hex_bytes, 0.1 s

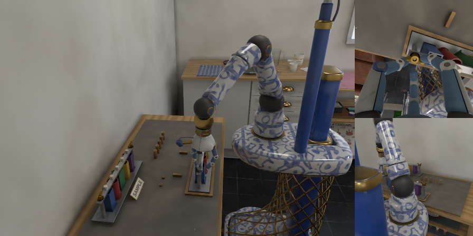R 74 664 896, -2 100 0, 38 0 92, 29, tips 0 -20 147, 24 10 148, -19 11 146. Base. Camera 1681, -2 45 89, 100 4 0

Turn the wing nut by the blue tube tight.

800800800802800708E918008008007EF810801800800800800800800
